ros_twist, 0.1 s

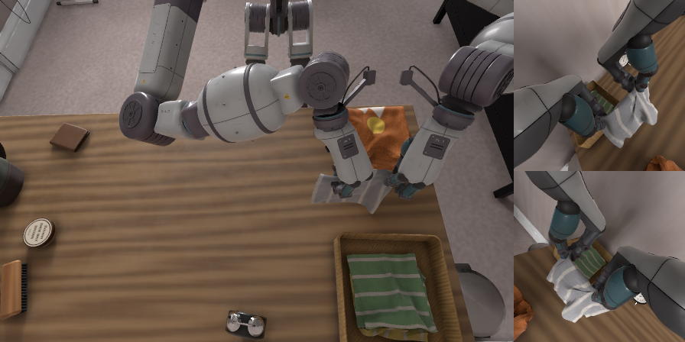R 653 117 1027, -1 2 -100, 94 35 0, 0, tips 23 42 154, 30 62 155, 4 60 153. L 659 233 1029, -2 -3 -100, -93 36 1, 0, tips 21 -46 153, 31 -63 155, 6 -61 153. Base. Camera 902 -45 1641, -41 -5 -91, 0 100 -6

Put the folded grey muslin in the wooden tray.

right_twist: {linear: {x: 0.000, y: 0.000, z: 0.000}, angular: {x: 0.00, y: 0.00, z: 0.00}}
right_gripper: {position: 0.000}
right_thumb: {thumb_x: 0.000, thumb_y: 0.000, thumb_z: 0.000}
right_index: {index_x: 0.000, index_y: 0.000, index_z: 0.000}
right_middle: {middle_x: 0.000, middle_y: 0.000, middle_z: 0.000}
left_twist: {linear: {x: 0.000, y: 0.000, z: 0.000}, angular: {x: 0.00, y: 0.00, z: 0.00}}
left_gripper: {position: 0.000}
left_thumb: {thumb_x: 0.000, thumb_y: 0.000, thumb_z: 0.000}
left_index: {index_x: 0.000, index_y: 0.000, index_z: 0.000}
left_middle: {middle_x: 0.000, middle_y: 0.000, middle_z: 0.000}
cmd_vel: {linear: {x: 0.020, y: 0.142}, angular: {z: 0.01}}
